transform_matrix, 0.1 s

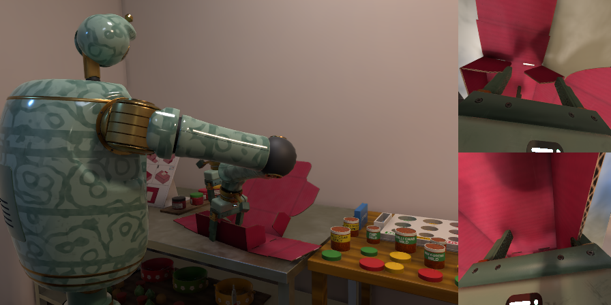R 420 -45 876, 0 26 -96, -100 -7 -2, 95. L 491 49 942, 10 -1 -99, 99 5 10, 88. Base. Camera -266 -974 1273, 60 79 -12, 79 -61 -4
right matrix: 0.078 -0.997 0.004 0.420 -0.962 -0.074 0.263 -0.045 -0.262 -0.024 -0.965 0.876; gripper: 0.095
left matrix: -0.050 0.994 0.100 0.491 0.999 0.051 -0.007 0.049 -0.012 0.099 -0.995 0.942; gripper: 0.088
base: 0.000 0.000 0.000

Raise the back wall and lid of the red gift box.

right matrix: 0.074 -0.997 -0.026 0.420 -0.962 -0.078 0.261 -0.044 -0.262 0.006 -0.965 0.869; gripper: 0.096
left matrix: -0.034 0.999 0.025 0.461 0.999 0.034 -0.005 0.047 -0.006 0.024 -1.000 0.938; gripper: 0.087
